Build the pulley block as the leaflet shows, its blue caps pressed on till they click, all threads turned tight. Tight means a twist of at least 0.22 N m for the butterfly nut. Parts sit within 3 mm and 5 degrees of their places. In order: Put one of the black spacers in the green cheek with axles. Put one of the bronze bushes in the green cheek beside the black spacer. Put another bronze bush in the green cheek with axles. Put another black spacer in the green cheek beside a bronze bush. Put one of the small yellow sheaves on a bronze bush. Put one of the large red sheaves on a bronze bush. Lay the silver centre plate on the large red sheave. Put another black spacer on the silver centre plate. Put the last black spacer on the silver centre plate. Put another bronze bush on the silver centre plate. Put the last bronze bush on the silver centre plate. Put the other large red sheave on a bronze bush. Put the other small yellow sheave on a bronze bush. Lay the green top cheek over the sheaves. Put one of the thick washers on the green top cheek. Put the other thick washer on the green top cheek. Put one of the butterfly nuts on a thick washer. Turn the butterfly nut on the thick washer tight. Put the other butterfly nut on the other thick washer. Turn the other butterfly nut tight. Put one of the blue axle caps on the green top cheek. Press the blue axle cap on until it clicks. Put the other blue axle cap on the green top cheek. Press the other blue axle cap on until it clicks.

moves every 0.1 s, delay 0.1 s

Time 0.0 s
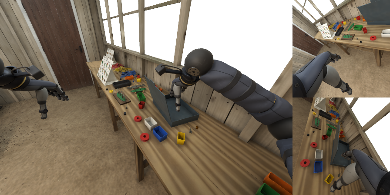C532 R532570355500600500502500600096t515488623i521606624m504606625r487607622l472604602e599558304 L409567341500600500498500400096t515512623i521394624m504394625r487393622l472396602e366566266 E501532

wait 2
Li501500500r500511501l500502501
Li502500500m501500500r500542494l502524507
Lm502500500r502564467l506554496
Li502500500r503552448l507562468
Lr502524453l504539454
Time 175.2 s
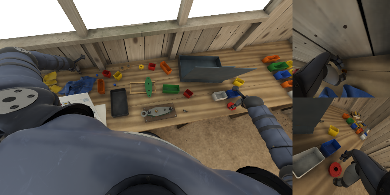C566 R650675315500600500587500550066t515506624i524587625m506587626r490540565l478538559e617603225 L366682387500600500564500423020t515470623i523434625m506435624r490460565l479461559e392574315 E520566

hold
hold
hold
hold
Lt500496500i500507499m500504500
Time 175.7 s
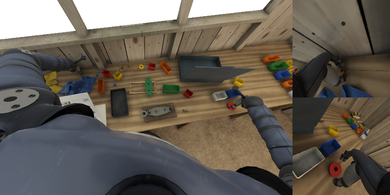C566 R650675315500600500587500550066t515506624i524587625m506587626r490540565l478538559e617603225 L366683388500600500564500423025t515473624i524433626m506433625r490460566l479461559e393576316 E520566

hold
Lm500505500
Lt500497500i500504500m500505500
Lt500497500i500504500m500504500
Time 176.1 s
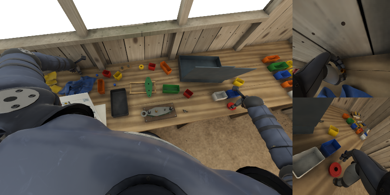C566 R650675315500600500587500550066t515506624i524587625m506587626r490540565l478538559e617603225 L366683388500600500564500423016t515469624i524439625m506438625r490460566l479461559e393576316 E520566

Lm500505500
Lt500497500i500504500m500505500
Lt500501500i500504500m500502500
Li500503500m500499500
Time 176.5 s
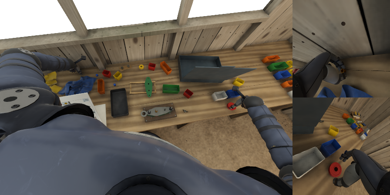C566 R650675315500600500587500550066t515506624i524587625m506587626r490540565l478538559e617603225 L365683388500600500564500423010t515468624i524443625m506443626r490460566l479461559e393576316 E520566

Lt500495499i499500500m500502499r500500499
Lt501489497i499501499m500504498r500500497l500500498
Lt501492498i499500499m500504499
L500495499t500493498i500503498m500504498r500500497l500500497
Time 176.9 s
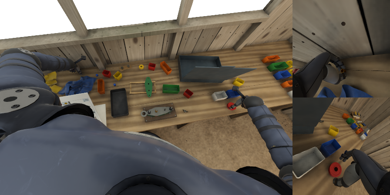C566 R650675315500600500587500550066t515506624i524587625m506587626r490540565l478538559e617603225 L366683388500600500564500423009t515467624i523443626m507442625r490460565l479461558e393576316 E520566

L501485499r500500497
L504476498500501500500t500493498i499504499l501499498
L512472496500504500500r500500497l501499498
L524472492500508500500l501499498
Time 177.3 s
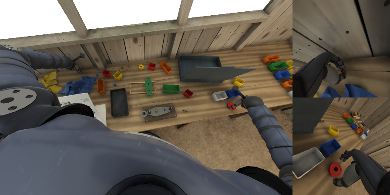C566 R650675315500600500587500550066t515506624i524587625m506587626r490540565l478538559e617603225 L367676387500600500563500422009t516467624i524443625m507443625r490460561l479460556e389571314 E520566

L536477488500511500500t500492498m499505498r500499497l500500498
L544483486500514500500t500491497i499505498r500499497l500500498e486483486
L548487485500515499500t500490497l500500498
L550489484500516499500r500499498l500499498
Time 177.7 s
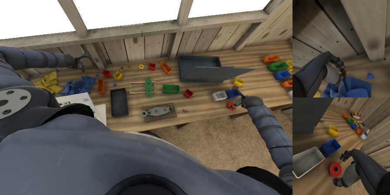C566 R650675315500600500587500550066t515506624i524587625m506587626r490540565l478538559e617603225 L383667382499600500548501413008t516467624i523443625m506443625r490459558l479460553e381562307 E520566

L550489484500516500500
L550489483499516500500
L549490482499515499500r499499499
L550491482500514499500
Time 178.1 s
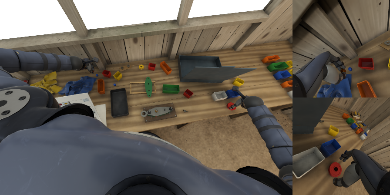C566 R650675315500600500587500550066t515506624i524587625m506587626r490540565l478538559e617603225 L404662375499600500527500404008t515467624i523443625m506443625r490459557l478459551e378559303 E520566

L549491480500513500500
L549491480500512500500e503500505
L548493479499511500500e505501508
L549493478499510499500e507501511
